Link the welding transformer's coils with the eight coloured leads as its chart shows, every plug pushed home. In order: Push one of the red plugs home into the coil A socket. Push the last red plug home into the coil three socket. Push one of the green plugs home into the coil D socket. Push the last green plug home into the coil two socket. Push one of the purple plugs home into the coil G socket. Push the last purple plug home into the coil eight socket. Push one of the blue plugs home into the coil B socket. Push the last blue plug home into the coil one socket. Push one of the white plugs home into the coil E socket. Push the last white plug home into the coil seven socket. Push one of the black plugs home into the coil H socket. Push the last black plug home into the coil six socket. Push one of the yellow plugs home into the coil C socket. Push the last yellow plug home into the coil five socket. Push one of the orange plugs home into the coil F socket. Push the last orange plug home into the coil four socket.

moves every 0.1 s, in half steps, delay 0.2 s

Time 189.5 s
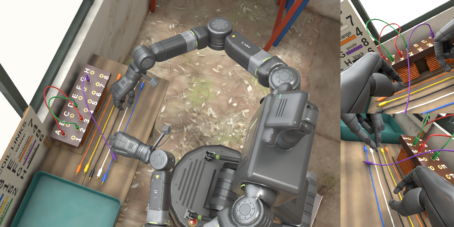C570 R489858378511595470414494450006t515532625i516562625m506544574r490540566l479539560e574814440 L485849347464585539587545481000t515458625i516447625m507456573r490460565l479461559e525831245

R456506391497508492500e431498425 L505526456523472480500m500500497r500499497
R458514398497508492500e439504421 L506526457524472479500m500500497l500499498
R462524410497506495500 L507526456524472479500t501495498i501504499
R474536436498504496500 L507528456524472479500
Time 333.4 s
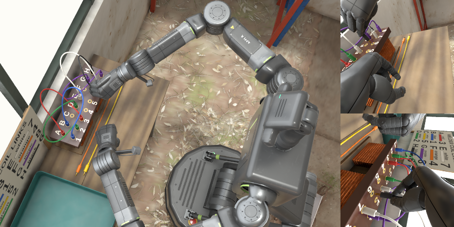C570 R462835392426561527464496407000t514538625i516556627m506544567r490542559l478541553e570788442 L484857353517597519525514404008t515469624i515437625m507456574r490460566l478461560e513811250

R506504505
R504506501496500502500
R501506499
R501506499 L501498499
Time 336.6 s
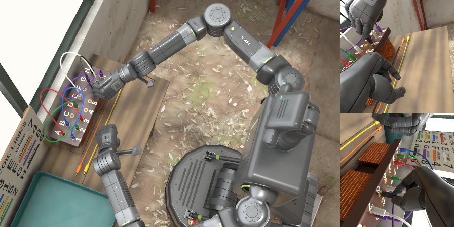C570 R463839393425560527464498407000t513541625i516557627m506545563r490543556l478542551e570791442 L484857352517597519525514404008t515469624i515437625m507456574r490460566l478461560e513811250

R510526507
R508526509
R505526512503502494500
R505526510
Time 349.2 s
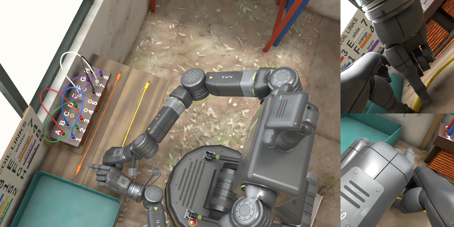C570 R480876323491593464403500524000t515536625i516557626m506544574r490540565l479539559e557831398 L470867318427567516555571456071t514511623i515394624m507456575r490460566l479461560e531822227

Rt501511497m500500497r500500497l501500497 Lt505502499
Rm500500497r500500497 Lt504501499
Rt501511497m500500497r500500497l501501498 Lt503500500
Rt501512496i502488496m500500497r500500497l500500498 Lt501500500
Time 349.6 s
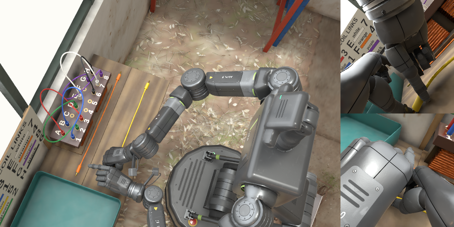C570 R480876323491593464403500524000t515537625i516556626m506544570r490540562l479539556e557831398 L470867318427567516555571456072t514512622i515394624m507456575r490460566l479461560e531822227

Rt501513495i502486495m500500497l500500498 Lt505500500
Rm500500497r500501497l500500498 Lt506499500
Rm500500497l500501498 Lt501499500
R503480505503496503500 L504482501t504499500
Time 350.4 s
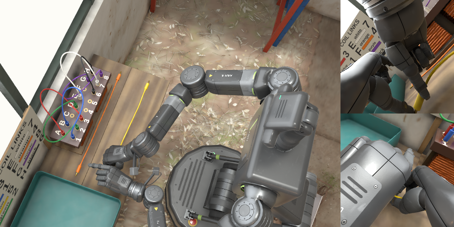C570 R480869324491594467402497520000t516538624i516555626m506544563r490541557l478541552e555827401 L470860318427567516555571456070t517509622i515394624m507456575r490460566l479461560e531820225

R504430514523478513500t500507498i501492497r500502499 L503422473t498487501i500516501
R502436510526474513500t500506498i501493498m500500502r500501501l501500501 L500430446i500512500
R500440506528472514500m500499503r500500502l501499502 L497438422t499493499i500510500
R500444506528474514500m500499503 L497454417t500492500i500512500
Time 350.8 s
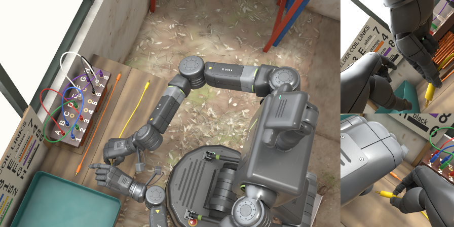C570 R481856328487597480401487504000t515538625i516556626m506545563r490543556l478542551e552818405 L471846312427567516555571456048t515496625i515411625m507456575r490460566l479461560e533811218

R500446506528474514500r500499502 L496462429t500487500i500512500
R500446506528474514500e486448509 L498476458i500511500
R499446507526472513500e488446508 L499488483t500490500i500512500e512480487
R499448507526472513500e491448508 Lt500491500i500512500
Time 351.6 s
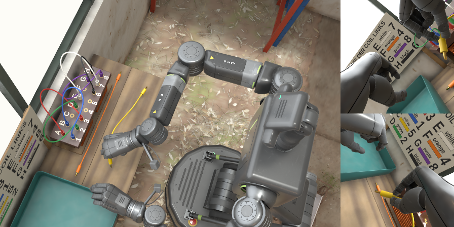C570 R479836331470595509411475462000t515537625i516555626m506544566r490542559l479541553e548800409 L470839298427567516555571456014t515474625i515435626m507456575r490460566l479461560e542801208

R493460520528474514500 L505500515496504486500t500500499i500501500
R490466526526474513500 L506502527494506476500t500495499i500504499l500500499
R488472532525472514500 L505504534493508469500t500499501i500499500l499500500
R485476538526472516500 L506506538492508466500t500501501i500501500
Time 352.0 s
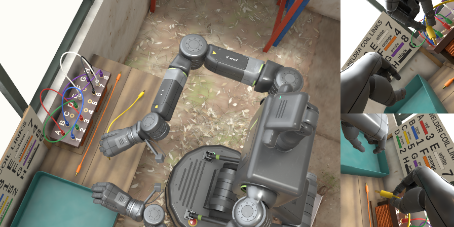C570 R477828335458589520422476442000t515537625i516555626m506544566r490542559l479541553e549792412 L470840301434573516560565453009t515472623i515439625m507456574r490460566l479461559e541800208

R483480543528474514500e514466532 L508506539491508465500t500497500i500503499m500500499r500500499l500500499
R481484548528474514500e514466529 L508508539491510465500t500498500i500498500m500500501r500500501l501500500
R477488552528474514500 L508508539492510464500r500500501
R476492557528474514500 L509512541492512464500
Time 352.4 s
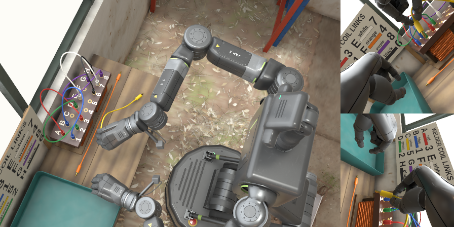C570 R472824343446580527436482425000t515537625i516555626m506544566r490542559l479541553e551786418 L472842308453587515570547446006t515469624i516441625m507456573r490460565l478461559e535799213

R474496560528472514500 L511514545492514464500
R475496558525474514500 L510520549495516466500e461484538
R475496555523476513500 L511526553498518466500
R480496546520480510500 L513536557501522472500
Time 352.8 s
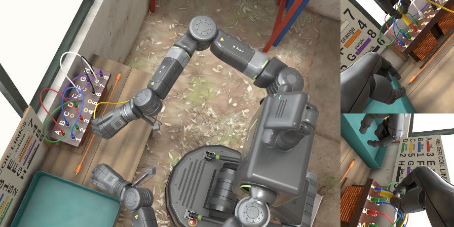C570 R466823354433569529453492412000t515537625i516555626m506544566r490542559l479541553e555782425 L474846316477596514574527438008t515469624i516437625m507456575r490460566l479461559e527796220

R484496536516484509500 L516544563504526474500
R493498523510490507500 L516550563507528477500
L515550562509528481500
L514544553509524487500
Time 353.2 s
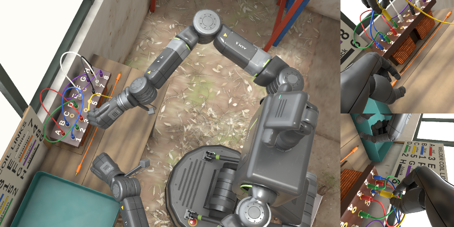C570 R462823362426561529463500407000t515537625i516555626m506544566r490542559l479541553e558779428 L477855329498598518566515426008t515469624i516437625m507456575r490460566l479461559e520797229

L511534542508518491500
L509520526505512494500
hold
hold
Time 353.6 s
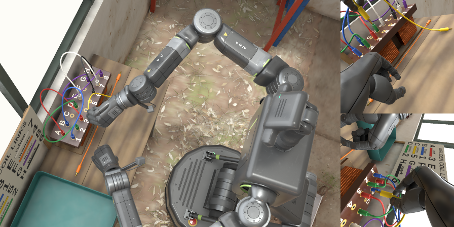C570 R462823362426560529464500407000t515537625i516555626m506544566r490542559l479541553e558779428 L479862337509597523557514419008t515469624i516437625m507456575r490460566l479461559e516800236

hold
hold
R501498501
R503498503
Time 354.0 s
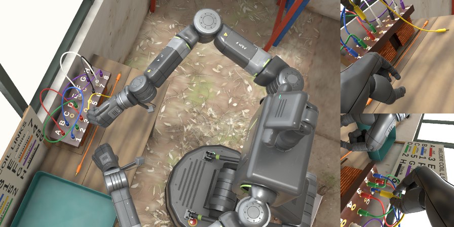C570 R462822362426560529464500407000t515537625i516555626m506544566r490542559l479541553e558779428 L479862337509597523556514418008t515469624i516437625m507456575r490460566l479461559e516801236

hold
hold
R503498503
hold
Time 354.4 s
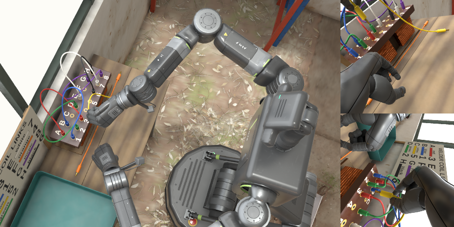C570 R462823362426560529464500407000t515537625i516555626m506544566r490542559l479541553e558779428 L479862337509597523556514418008t515469624i516437625m507456575r490460566l479461559e516801236

hold
R495522493
R485542487
R468542490 L501498501
R453522504
R448508516e480490469
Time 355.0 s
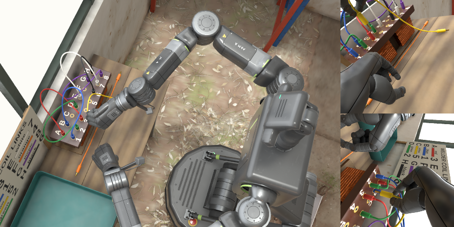C570 R460828360426561529464500407000t515537625i516555626m506544566r490542559l479541553e555784425 L479862337509597523556514419008t515469624i516437625m507456575r490460566l479461559e516801236

R447502520
R447496520
R450498520
R466508517
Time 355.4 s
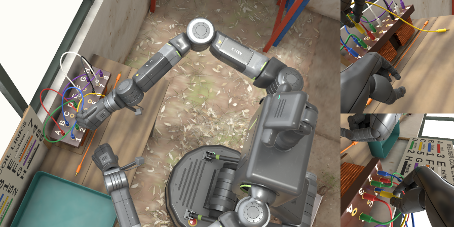C570 R449830363426561529464500407000t515537625i516555626m506544566r490542559l479541553e552782419 L479862337509597523556514418008t515469624i516437625m507456575r490460566l479461559e516801236

R484520515
R501520517
R508514521
R509504516
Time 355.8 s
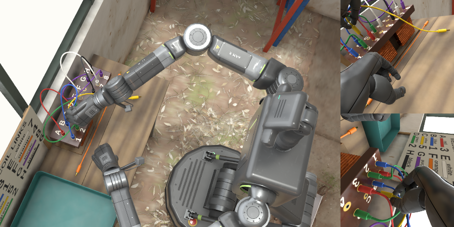C570 R443833366426561529464500407000t515537625i516555626m506544566r490542559l479541553e550782416 L479862337509597523556514419008t515469624i516437625m507456575r490460566l479461559e516801236

hold
hold
hold
R499502507495500503500
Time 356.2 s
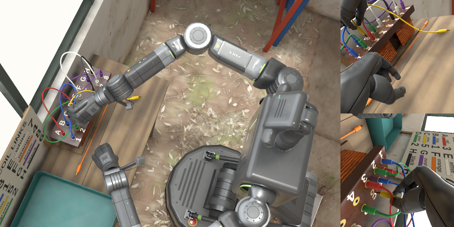C570 R444834368426560529464500407000t515538625i516555626m506544566r490542559l479541553e551783418 L479862337509597523556514418008t515469624i516437625m507456575r490460566l479461559e516801236

R496504513489500503500
R496508513489500503500
R499508507
R503510503
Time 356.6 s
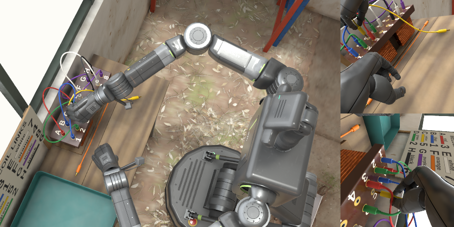C570 R443835370425561526464495407000t515538625i516555626m506544566r490542559l479541553e551785419 L479862337509597523556514419008t515469624i516437625m507456575r490460566l479461559e516801236

R503508503
hold
R503502500
hold
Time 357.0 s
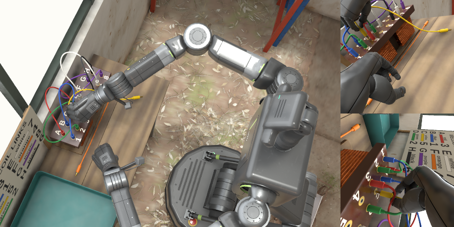C570 R443837370425561525464494407000t515538625i516555626m506544566r490542559l479541553e552787419 L479862337509597523556514418008t515469624i516437625m507456575r490460566l479461559e516801236

hold
Rt501509498i502491497
R504500501501500499500t501513496i502487495r500500499
R507500498505500497500t502519493i503481492m500500499r500501498l500500499
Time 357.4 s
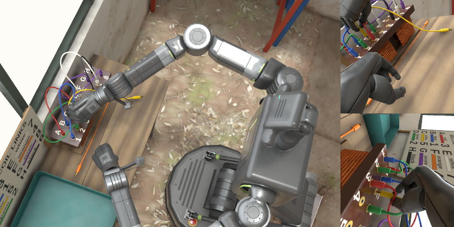C570 R443837370425561525464494407000t515538625i516555626m506544566r490542559l479541553e551787419 L479862337509597523556514418008t515469624i516437625m507456575r490460566l479461559e516801236

R510502498505500497500t502522491i504478490m500500498l500501499
R507504498t503523491i505477490m500501498l500501499
R504506501503500497500m500501498r499501498l500501499
R504512501505500497500
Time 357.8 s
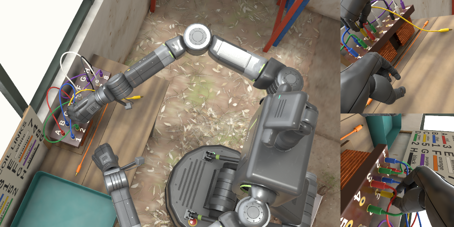C570 R444837370425561527464497407000t515539624i516555626m506545565r490542557l478541552e551786419 L479862337509597523556514418008t515469624i516437625m507456575r490460566l479461559e516801236

R506516503505500497500l500500499
R506522505
R506520508
R506524508
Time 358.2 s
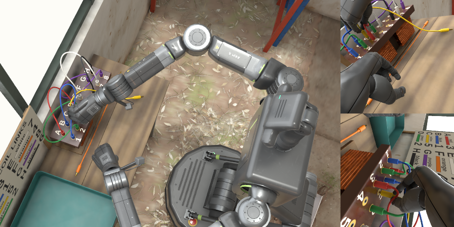C570 R444839370426561528464499407000t515539624i516555626m506546564r489543556l478542551e551786418 L479862337509597523556514418008t515469624i516437625m507456575r490460566l479461559e516801236

R506524508
R503524505
R502524504
hold
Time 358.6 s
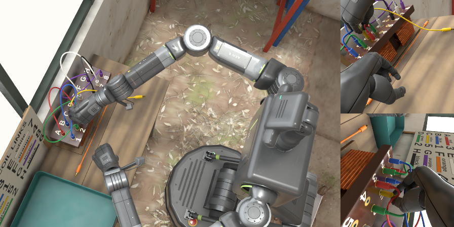C570 R444840370426561528464499407000t515540624i516556626m506546564r489543556l478542551e551787418 L480862337509597523556514419008t515469624i516437625m507456575r490460566l479461559e516801236

hold
hold
hold
hold
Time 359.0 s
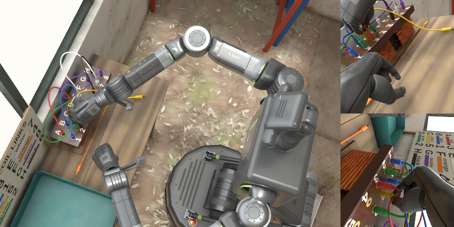C570 R444840370426561528464499407000t514540624i516556626m506546564r489543556l478542551e551787418 L480862337509597523556514418008t515469624i516437625m507456575r490460566l479461559e516801236

hold
R503504503t503522491
R501496501t503518493i504480492m500499500r500500501l500500501
R501494501t501506497i501492496m500500502r500499502
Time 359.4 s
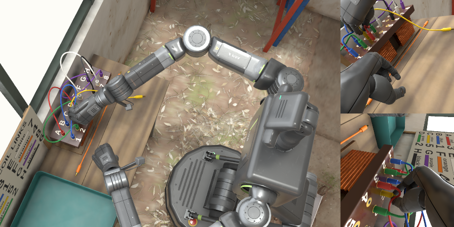C570 R444840370426561528464499407000t515540624i516556626m506546564r489543556l478542551e551787418 L479862337509597523556514418008t515469624i516437625m507456575r490460566l479461559e516801236

R504490501t501495500i500504499m500496507r501497506l501498504
R513470498t500492500i499507499m500499506r500498505l501497507e506474505
R522442493t499492500i499507500m500500505r500499504l501498506e511458512
R533422490t500493500i499507500m500500504r500500502e517450520
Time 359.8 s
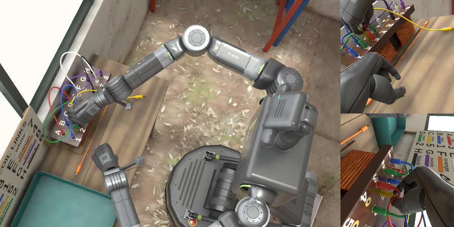C570 R444839370427562528464500407000t515536624i516558625m506543570r490540561l478540555e551785418 L479862338509597523556514418008t515469624i516437625m507456575r490460566l479461559e516801236

R539422487t500497500i499506500m500500505r500500502l500500502
R556426480i499505500m499500505r500500502
R575440473t500503500i500500501m500500502r500500503
R591462477493506499500t500504499i500498500m500500498r500500502l501500500
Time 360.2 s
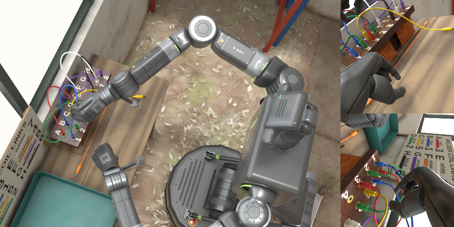C570 R453823366426561529464500407010t515530624i515565625m506544576r490540564l478539559e555776423 L479862337509597523556514418008t515469624i516437625m507456575r490460566l479461559e516800236

R593480486483514498500t501508498i501493498r500500499l501501498
R575498503474522499500t500501500i500497500m500500499r500500501l501500500
R553506515470526500500t500501500i500498500m500500499r500500501
R538512523469528499500t500504499i501495499m500500497r500500498l500500498
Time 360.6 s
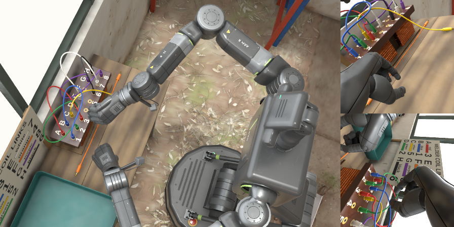C570 R468819364429564528457492410002t516535623i516561624m506544574r490540565l479539558e561778432 L479862337509597523556514418008t515469624i516437625m507456575r490460566l479461559e516800236

R531512525469528499500t500498500i500501500m500499500r500500501l500500501
R530512527469528499500t500501500i500498500m500499500r500500499l500501500
R531514528470526500500t499496501i499503501m500500502r500500502l500500502
R531512528469526502500t500501500i500499500m500501500r500500501l501500500e528544523
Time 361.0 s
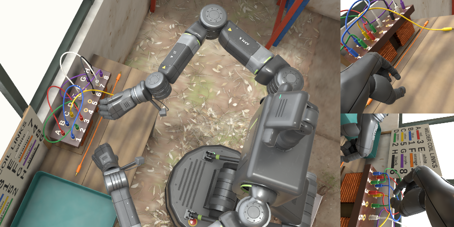C570 R475822368435571527441474424001t515535623i516560625m506543573r490540565l479539559e566789438 L479862338509597523556514418008t515469624i516437625m507456575r490460566l479461559e516800236

R531512528469528502500t500497501i500502501m500500501l500500501
R530512527469528499500t500498501
R530514527469526499500
R530514527470526500500
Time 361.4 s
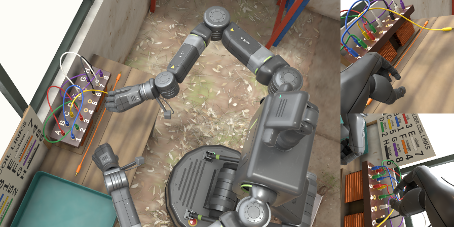C570 R481825374440577522427458446005t515533624i516561626m507543574r490540566l479539560e572798442 L479862338509597523556514418008t515469624i516437625m507456575r490460566l479461559e516800236

R531516528470528500500
R530516527470528500500
R531518528469528499500
R531518528469526499500
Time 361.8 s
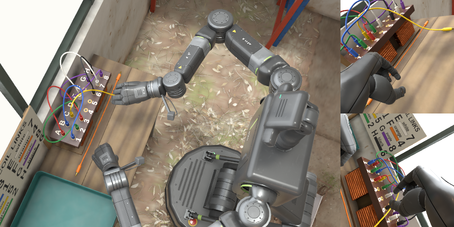C570 R486828379443580517420450467005t515532625i516561626m507543574r490540566l479539560e577806445 L479862338509597523556514418008t515469624i516437625m507456575r490460566l479461559e516800236

R531520528469528499500t500504500i500496500e530530511
R530522527470528500500t500506500i500494500e529528510
R530522527470526500500i500494500 L503496505t500498500i500502500
R530524530470526500500t500505500i501493500 L507494528500502497500t500496499i500503499m500500499r500500499
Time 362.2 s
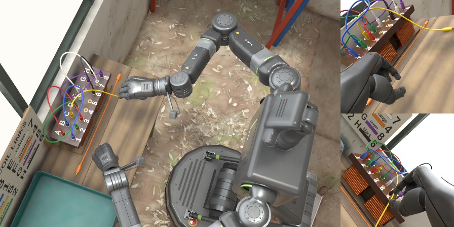C570 R492833384446584510416446494001t515535625i516558626m507543574r490540566l479539560e584813447 L479862338509597523556514418008t515469624i516437625m507456575r490460566l479461559e516801236

R531526528469528499500t500505500i501494499 L516490557498506493500t500499500i500501500r499500500e476496548
R531528528469528499500t500505500 L523486585498510490500t500498500i500502500r500500499e467496573
R531528528469528499500t500504498i501495498m500500499r500500499l500500499 L527482602498512490500t501494499i501505499m500500497r500500498l500500498e465496587
R531528528470528500500t500505498i501494498m500500497r500500497l500500498 L529484609498512490500t500501500i500500501m499500500r500500501l500500501
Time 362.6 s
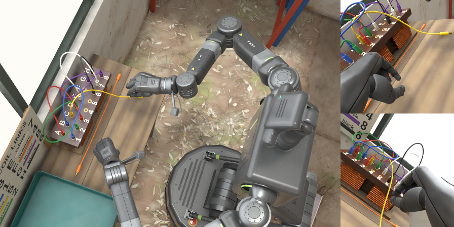C570 R499839390447585500417449524000t515540625i517552626m507543574r490540566l479539560e590819448 L483860350515596522553511416004t515467624i516439625m507456574r490460566l479461559e513800244

R531530528470526500500l501500497 L529488609497512489500r500500501l500500501
R531532528470526500500m500500497r500500497 L530492610498512487500i499497501
R531534528469528499500m500500497r500501497l500500498 L529496612498512487500m500500501
R531534525469528499500l500500498 L529502609499510489500e496512612
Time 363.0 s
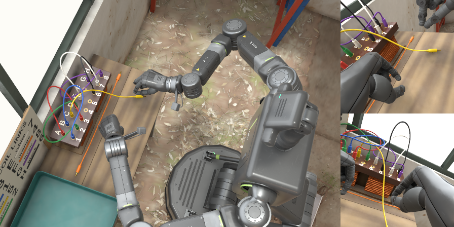C570 R504844395447584493423455545000t515540624i517551625m507543571r490540563l479540557e598824449 L487859369523595519547506412005t515468624i516439626m506456574r490460566l479461560e507801264

R531534525467528500500m500500498l500501498 L529506609499510489500e506514616
R531534525470526500500 L525516598500510492500e515520610
R531534525470526500500 L525526586498510493500
R531534525470526500500t501504499 L517538559
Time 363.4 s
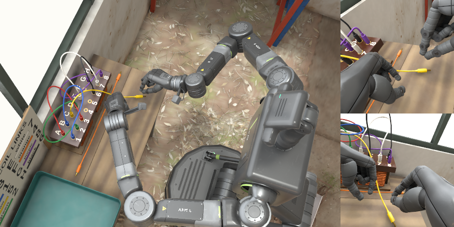C570 R509851400445582485434468567000t515540624i517551625m507543569r490541561l479540555e605828449 L493860390532593515540501409006t515468624i515439626m506456574r490460566l479461560e508805286

R531534525469528499500i501496499e534506504 L509542532
R532534524469528499500 L503530508
R531536522469528499500t500504498 L501512501
R524542521472526499500
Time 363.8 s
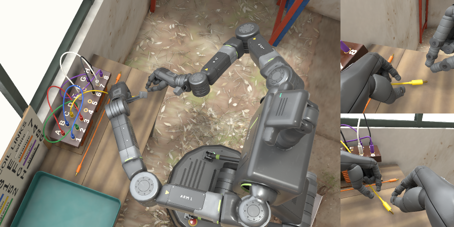C570 R515858405442578478448484584000t515540625i517552626m507543568r490541561l479541555e613830449 L495868399534593514538500408006t515468624i515439626m506456574r490460566l479461560e512810296

R515550516474522499500
R497552506484514499500
R486548495
R487530491
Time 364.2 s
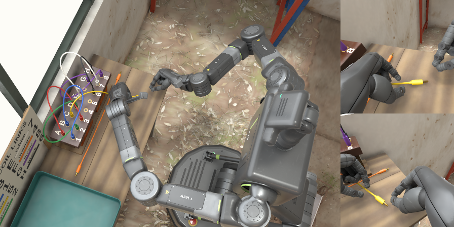C570 R518868408439575474461500592000t515540624i517551626m507543568r490541561l479541555e618833448 L495868399534593514538500408006t515468624i515439626m506456574r490460566l479461560e512810296

R494512495500500500500 L501498496501500499500
Rt500504499
hold
hold
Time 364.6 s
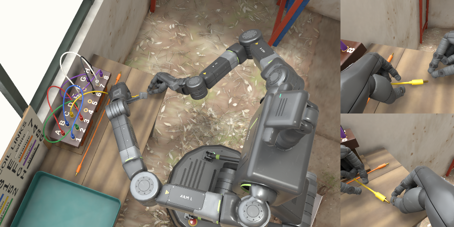C570 R516872408439574474461500592000t515540624i517551626m507543568r490541561l479541555e617836446 L495868399534593514538500408006t515468624i515439626m506456574r490460566l479461560e512810296

hold
hold
R498496496 L500496497
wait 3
Ri500497499
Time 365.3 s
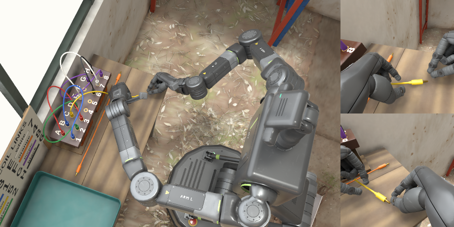C570 R516872407439575474461500592000t515540624i517551626m507543568r490541561l479541555e616836446 L495868399535593514538500408006t515468624i515439626m506456574r490460566l479461560e512810296

L503498497e503514500
Rt500503499e496496504 Le508530500
Le516542501
Ri501497499 Le519544503
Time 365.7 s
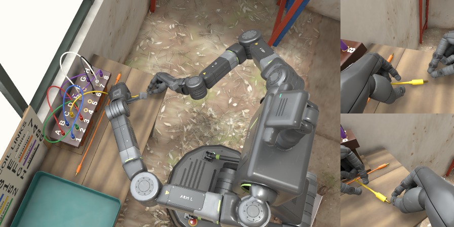C570 R516872407439575474461500592000t515540624i517551626m507543568r490541561l479541555e616836446 L495868398535593514538500408006t515468624i515439626m506456574r490460566l479461560e512813296

Le520542507
Le520542507
Le519536509
L501498499
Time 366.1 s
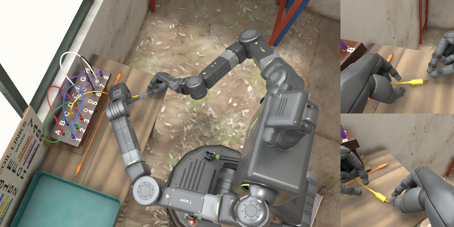C570 R516872407439575474461500592000t515539624i517551625m507543568r490541561l479541555e616835446 L495868398535593514538500408006t515468624i515439626m506456574r490460566l479461560e516821296

hold
hold
R504498493500510500500 L501496499504506501500
R508498488500518500500 L500498500510510504500
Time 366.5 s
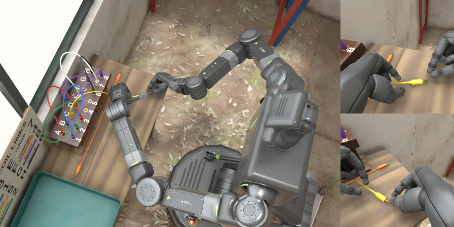C570 R516872407439575474461500592000t515539624i518551625m507543568r490541561l479541555e616835446 L495868398535593514538500408006t515468624i515439626m506456574r490460566l479461560e517824297

R509498484500526500500 L500498500517518505500
R509498484501528501500 L500498500522522506500
R506498484501526501500 L501498501522524506500
R505498488500520500500 L503498503522524506500
